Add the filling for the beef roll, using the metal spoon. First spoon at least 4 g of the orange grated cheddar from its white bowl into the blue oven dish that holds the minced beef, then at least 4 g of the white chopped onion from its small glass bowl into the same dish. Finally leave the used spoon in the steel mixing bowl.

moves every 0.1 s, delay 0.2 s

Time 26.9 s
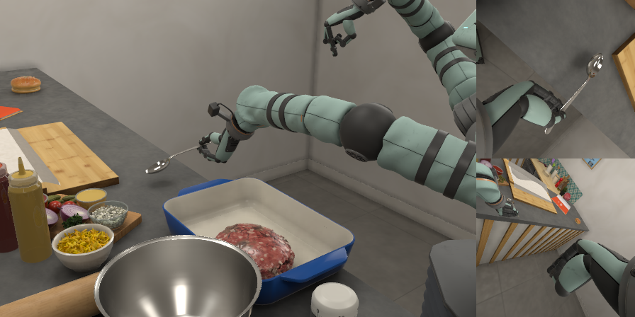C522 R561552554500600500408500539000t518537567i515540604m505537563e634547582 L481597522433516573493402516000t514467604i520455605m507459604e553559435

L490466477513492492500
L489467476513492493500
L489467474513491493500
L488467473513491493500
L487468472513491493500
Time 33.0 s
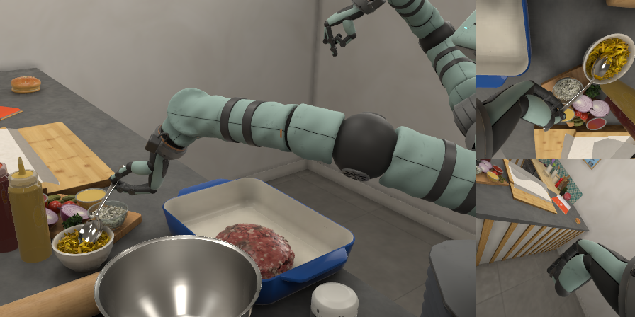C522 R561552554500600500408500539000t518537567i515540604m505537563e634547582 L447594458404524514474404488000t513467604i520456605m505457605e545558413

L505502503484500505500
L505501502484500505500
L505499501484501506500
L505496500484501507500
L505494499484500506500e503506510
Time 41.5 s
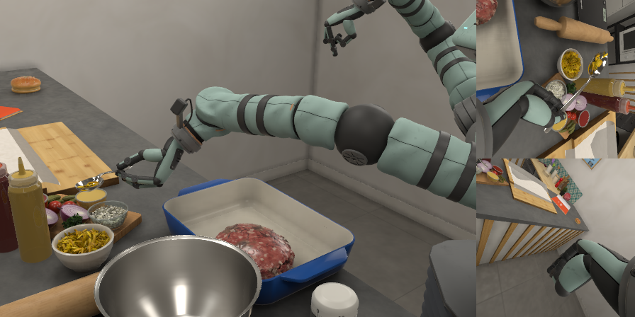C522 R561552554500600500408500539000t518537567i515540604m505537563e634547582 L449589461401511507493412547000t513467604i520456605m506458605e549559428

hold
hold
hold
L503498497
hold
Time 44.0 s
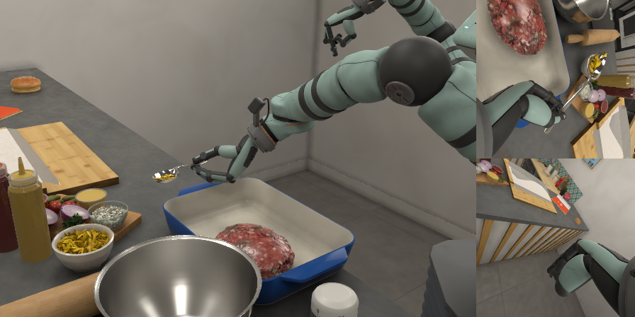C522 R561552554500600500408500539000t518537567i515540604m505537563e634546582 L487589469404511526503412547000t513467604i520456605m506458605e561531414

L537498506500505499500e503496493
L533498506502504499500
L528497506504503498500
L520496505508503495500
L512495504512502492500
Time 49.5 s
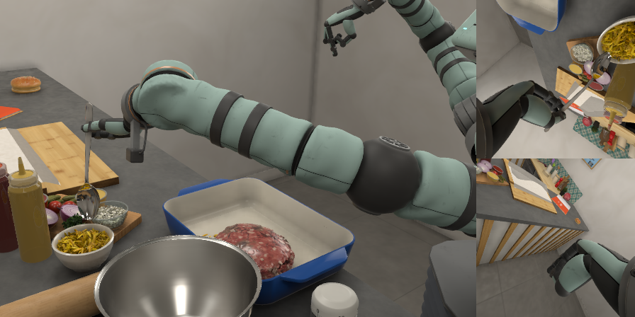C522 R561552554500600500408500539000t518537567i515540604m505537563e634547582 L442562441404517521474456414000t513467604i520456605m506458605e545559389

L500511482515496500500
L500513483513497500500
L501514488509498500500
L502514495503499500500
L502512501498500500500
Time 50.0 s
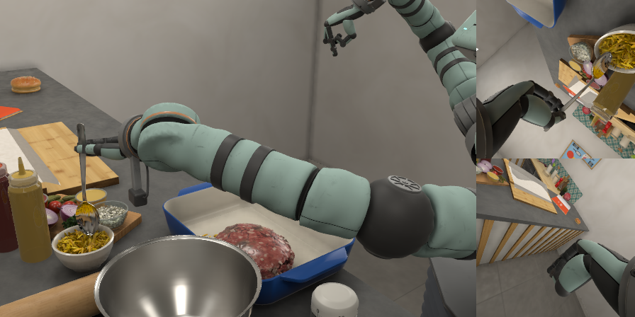C522 R561552553500600500408500539000t518537567i515540604m505537563e634547582 L441569433402513518480476405000t513467604i520456605m506458605e546568377

L503511506494501501500
L503511511490501501500
L503509515486501501500
L503509517484502501500
L504510517483502501500
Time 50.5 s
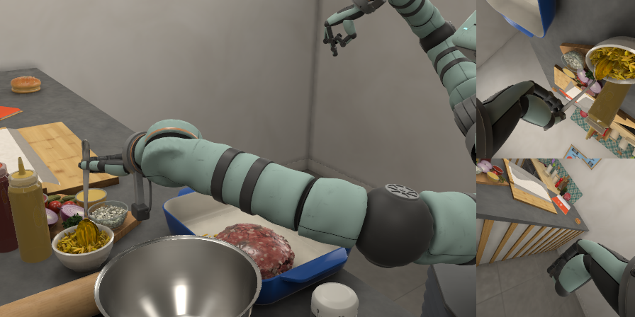C522 R561552553500600500408500539000t518537567i515540604m505537563e634547582 L442576436402514517479466408000t513467604i520456605m506457605e545568377

L504511516482501502500
L504511515482502502500
L505511514483502502500
L505511513483501502500
L504512511483501502500
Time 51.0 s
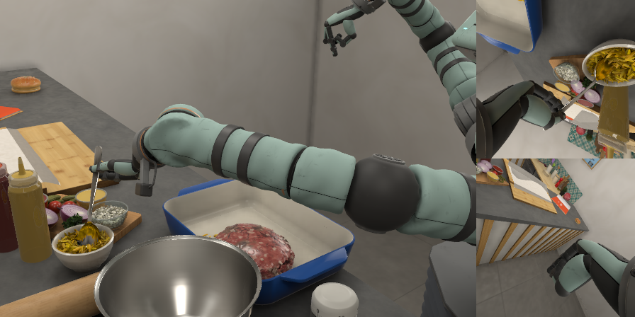C522 R561552554500600500408500539000t518537567i515540604m505537563e634547582 L443583446403516516478434428000t513467604i520457605m506457605e544562389

L504513510483502502500
L505512509483503501500
L505512507483503501500
L505510506483503501500
L506509505484503500500
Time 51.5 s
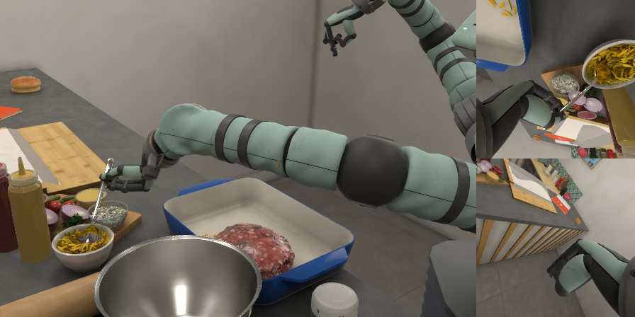C522 R561552554500600500408500539000t518537567i515540604m505537563e634547582 L444591452403518515478414455000t513467604i520457605m506457605e544560399

L506508505484503501500
L506506505483503502500t502488495m498507496
L506504505483502503500
L505501505483502504500
L505500505483501505500t501488496m500505498
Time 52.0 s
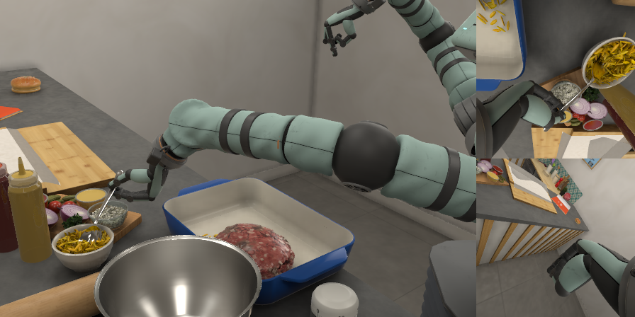C522 R561552554500600500408500539000t518537567i515540604m505537563e634547582 L446596456403520514479403486000t513467603i520456605m505458604e545559408

L506500504483500505500
L506498504483501505500
L505496503484501506500
L505494502484501507500
L506493501485501506500
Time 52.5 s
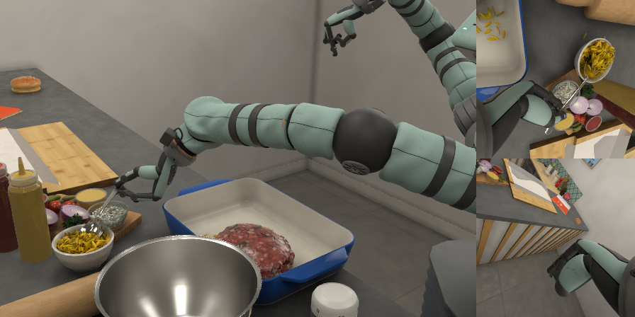C522 R561552554500600500408500539000t518537567i515540604m505537563e634547582 L448595459401514511488402518000t514467604i520455606m505459605e547557418

L506490501487501505500
L508488501489500504500t499488495i498508496
L508488502491500503500
L506490501494500502500
L504493499496500501500
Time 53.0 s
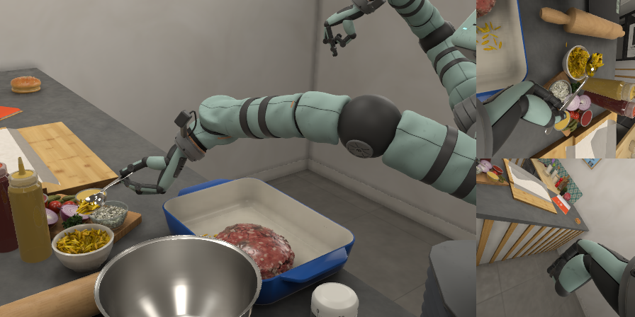C522 R561552554500600500408500539000t518537567i515540604m505537563e634547582 L451590460401507510497409541000t514467604i520455605m505458605e550553423

hold
hold
L502499499
hold
Lt498489496
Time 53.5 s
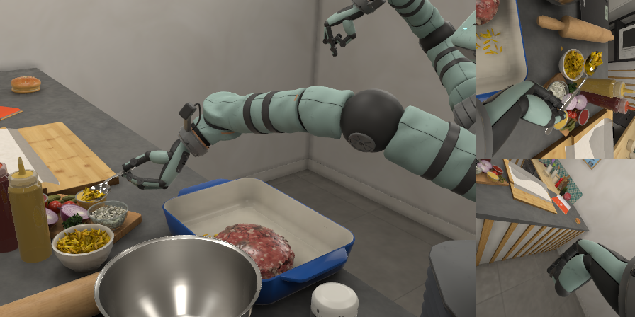C522 R561552554500600500408500539000t518537567i515540604m505537563e634547582 L452589461401507509498410544000t514467604i520455605m505458605e550552424

hold
hold
hold
hold
hold
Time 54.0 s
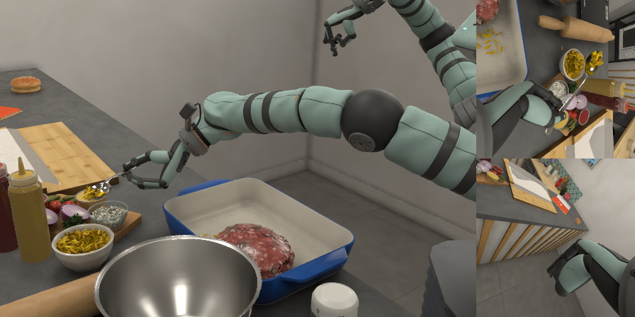C522 R561552554500600500408500539000t518537567i515540604m505537563e634547582 L452589461401507509498410544000t514467604i520455605m505458605e550552424

hold
L502499499498500501500
L503500499496500502500e498507503
L506502500493500503500
L510503501491500503500e501504503
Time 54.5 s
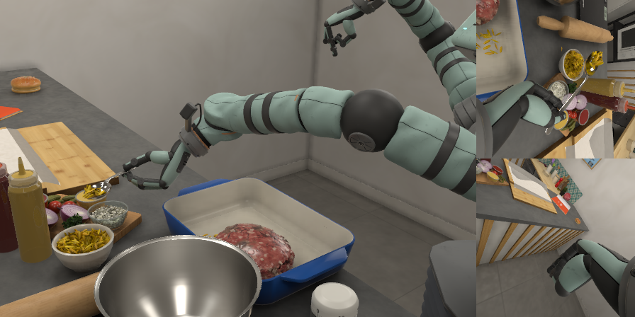C522 R561552554500600500408500539000t518537567i515540604m505537563e634547582 L452589461401506509499412547000t513467604i520455605m505458605e550553424

Re500499500 L519501503492501503500e502495500
L528499504495503502500e503486495
L534498505498504501500e505482489
L537496506500505501500e507480489
L538497507500505500500
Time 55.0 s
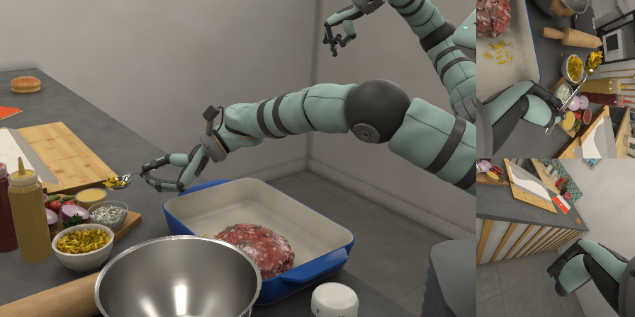C522 R561552554500600500408500539000t518537567i515540604m505537563e634546582 L464590464401503513505418556000t513467604i520455605m505458605e553546422

L538496507500505499500
L538496506500505500500
L538497506500506500500
L538497506500506499500t498488495m499504498
L538496506500505499500
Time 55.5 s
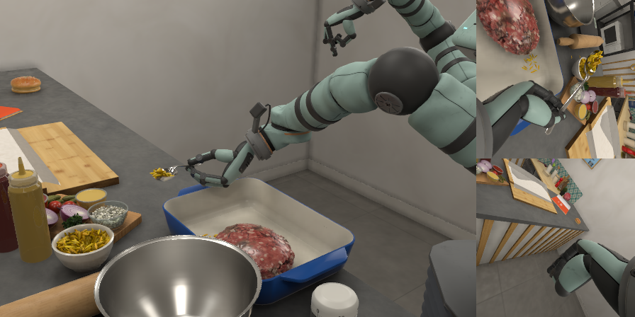C522 R561552554500600500408500539000t518537567i515540604m505537563e634546582 L484590468403502523512418556000t513467604i520455605m505458605e559534417

L537496506500505500500
L536496506501505500500
L531496507503504498500
L525496506506503496500m500503498
L517496505510503493500
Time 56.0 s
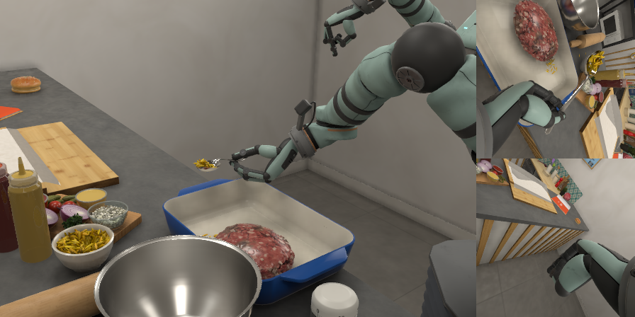C522 R561552554500600500408500539000t518537567i515540604m505537563e634546582 L504588473406502533516416553000t513467604i520455605m504458605e564527416

L509495504513502491500
L505495503514501491500
L503495502514501491500
L502494501515501490500
L501495500515501490500e492508477
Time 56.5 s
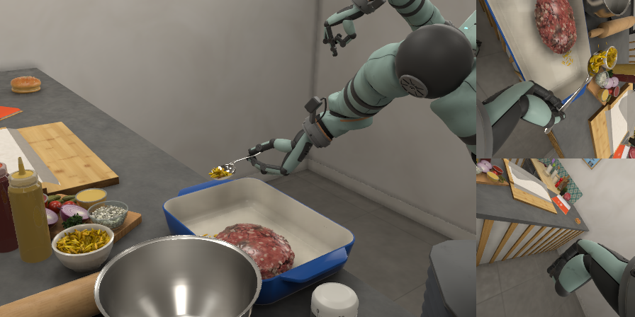C522 R561552554500600500408500539000t518537567i515540604m505537563e634546582 L509587476408509537504405531000t513467603i520455605m504458605e562528405

L500495498515501491500
L499495496515501491500
L499494495515501490500
L498493494516501491500
L497491493516501491500
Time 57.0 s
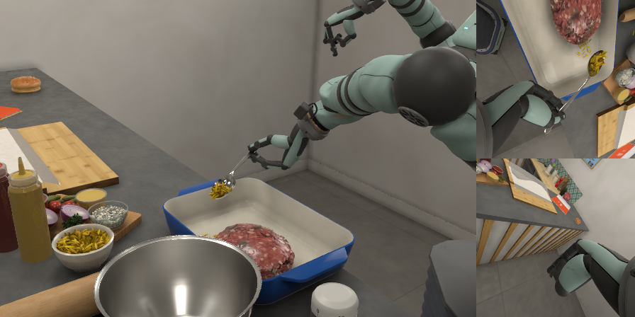C522 R561552554500600500408500539000t518537567i515540604m505537563e634546582 L509585475410515542485401502000t513467603i520455605m504458605e558534392

L497490492515501491500
L496490491515500491500
L495490491515500491500
L495492490515500491500
L495493488515501491500e501514478
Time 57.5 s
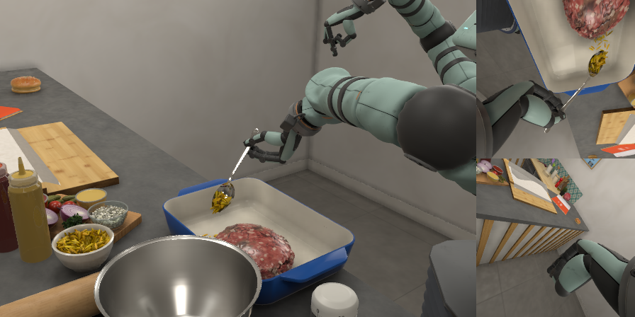C522 R561552554500600500408500539000t518537567i515540604m505537563e634546582 L506580472413517547468409474000t513467603i520455605m504458605e556541378

L494493486515501491500
L493491486516500491500
L492490484516500491500t498489496
L491489483515500491500
L491489483515500491500
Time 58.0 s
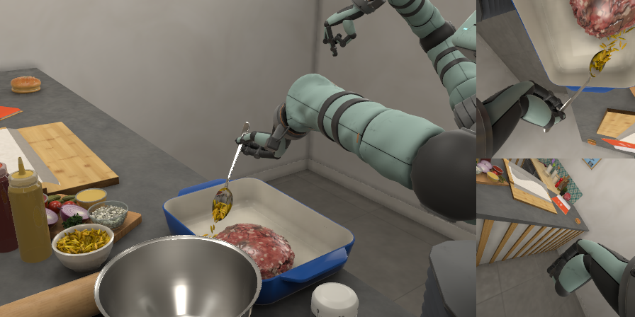C522 R561552554500600500408500539000t518537567i515540604m505537563e634547582 L502577465417517552453428449000t512467603i520455605m504457605e557550365

L490490482516500491500
L490492481516500491500
L490492481515500492500
L490494482515500492500
L491493484514500492500
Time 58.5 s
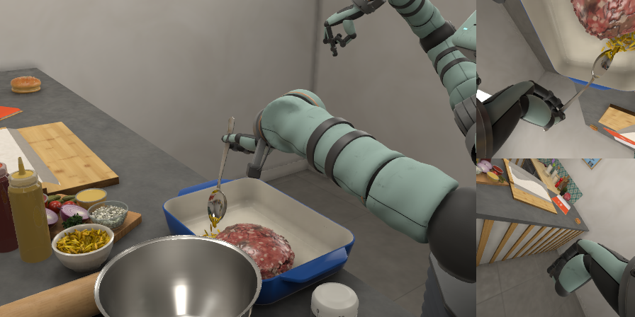C522 R561552553500600500408500539000t518537567i515540604m505537563e634547582 L496572455419516557443455431000t512467604i520456605m504457605e559561355

L495487489510500494500i499506498m500506497
L498479495505500497500
L500471501500499501500
L500468505496498503500
L491474504495496503500
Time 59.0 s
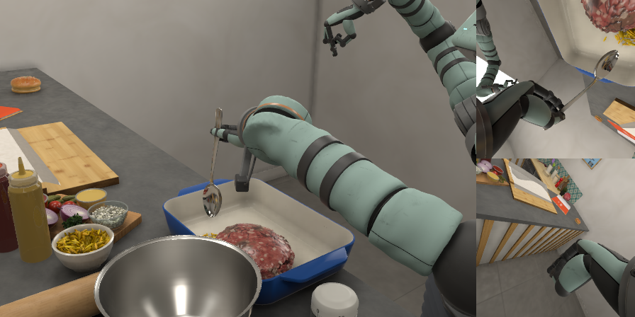C522 R561552553500600500408500539000t518537567i515540604m505537563e634547582 L493563450420514559440470426000t512467604i520456605m505457605e560563354

L479481500495493502500
L468490496496490502500
L460497493497487502500
L457500492497486501500
L457500493496486501500
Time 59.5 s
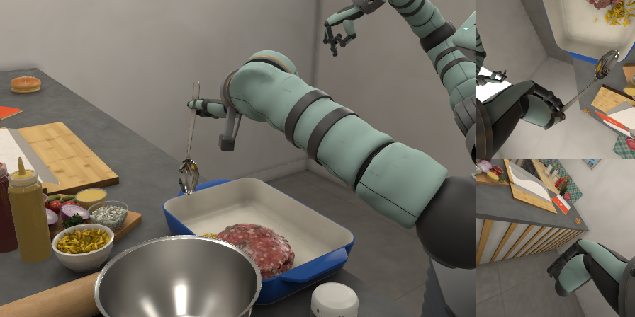C522 R561552554500600500408500539000t518537567i515540604m505537563e634547582 L481555450413515548450462422000t512467604i520456605m505457605e557557360

L457500493496486502500
L457500493497486502500t500489496
L460503493497488502500
L464506492497491501500
L471509492499494501500
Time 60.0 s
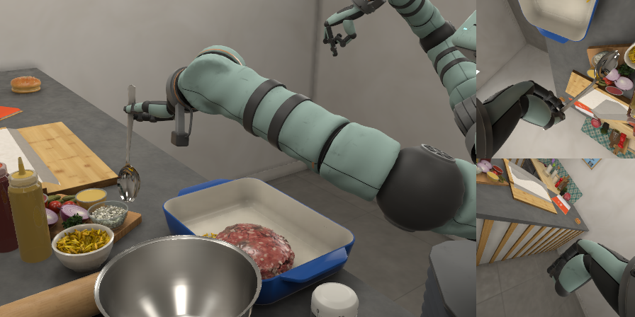C522 R561552554500600500408500539000t518537567i515540604m505537563e634547582 L454557445404516522473456414000t512467604i520456605m505457605e549555378

L478510493500497501500
L489507496
L498502498
hold
hold
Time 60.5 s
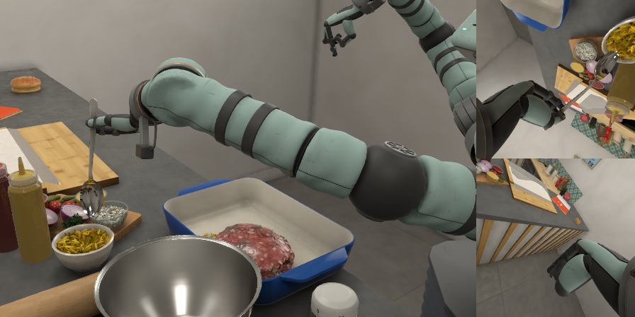C522 R561552554500600500408500539000t518537567i515540604m505537563e634547582 L444561442403515517478455414000t512467604i520456605m505457605e545559387

hold
Lt501488496
L502499500
L502499500
hold
hold
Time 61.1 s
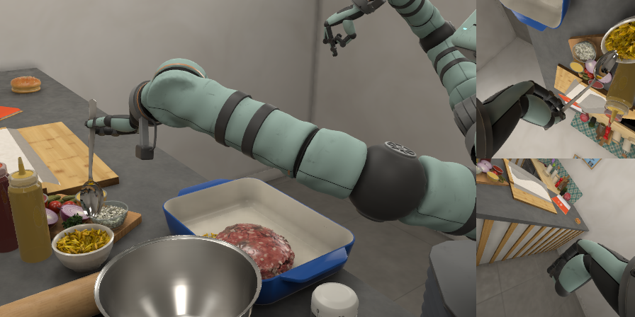C522 R561552554500600500408500539000t518537567i515540604m505537563e634547582 L444561443403515517478455414000t512467604i520456605m505457605e545559387

L499501499
L496503498
hold
L501499499
hold
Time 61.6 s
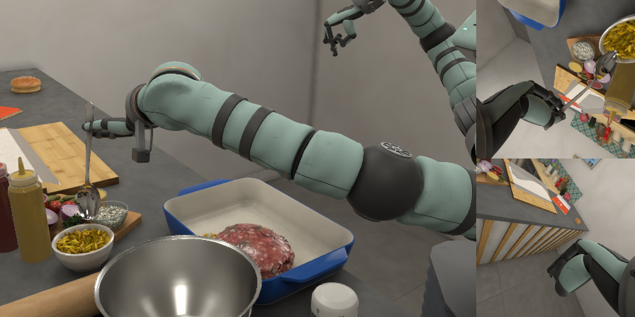C522 R561552554500600500408500539000t518537567i515540604m505537563e634547582 L442562442403515517478455414000t512467604i520456605m505457605e545560389

hold
hold
hold
L502498499
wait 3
L501500496503500499500
L500502492506501499500
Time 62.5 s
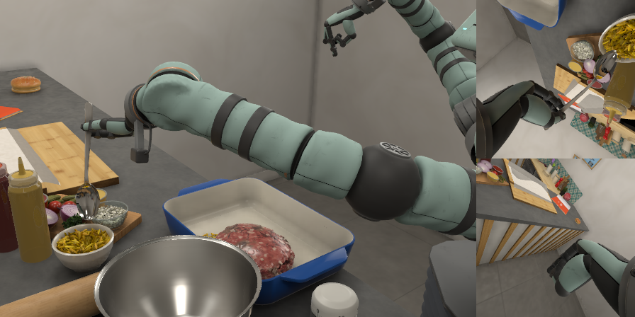C522 R561552554500600500408500539000t518537567i515540604m505537563e634547582 L442562442403515517478455414000t512467604i520456605m505457605e545560389

L498505486511501499500
L496509482515502498500
L496512481515502498500
L497513484513501499500
L499513490508501499500
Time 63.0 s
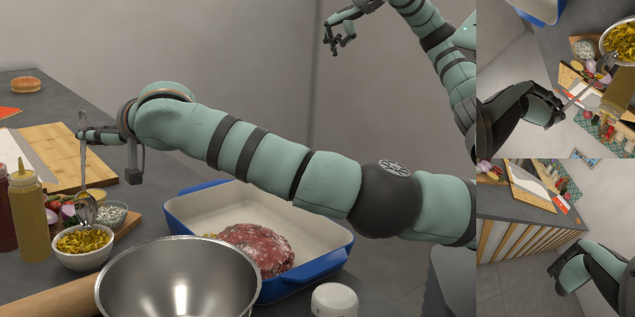C522 R561552554500600500408500539000t518537567i515540604m505537563e634547582 L440565437403515521475469408000t512467604i520456605m505457605e544565385

L501513497502501500500
L503512503497501501500
L503511507493501501500
L504509512488501501500t501488495i498507497m500507496
L504509516485501501500
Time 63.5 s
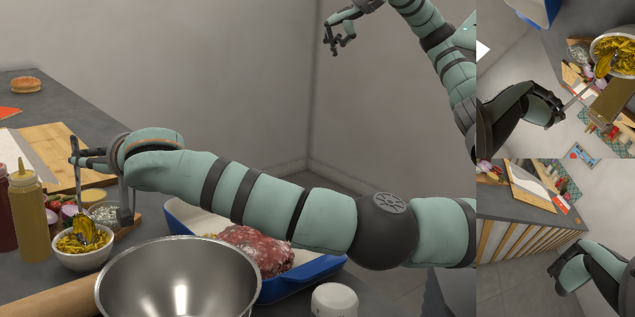C522 R561552553500600500408500539000t518537567i515540604m505537563e634547582 L439574434404514525473478406000t512467604i520456605m505457605e543573383

L504510519483502501500
L505510518482502501500
L505511517482502502500
L505511515482502502500
L505511514483502502500
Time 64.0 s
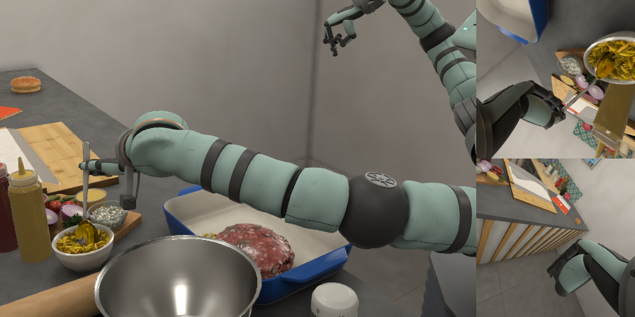C522 R561552554500600500408500539000t518537567i515540604m505537563e634547582 L440579442404518523471453416000t512467604i520457605m505457605e542569389

L506511513483502502500
L505512511483502502500
L505513510483502502500
L506512509483503502500
L506511507483503501500
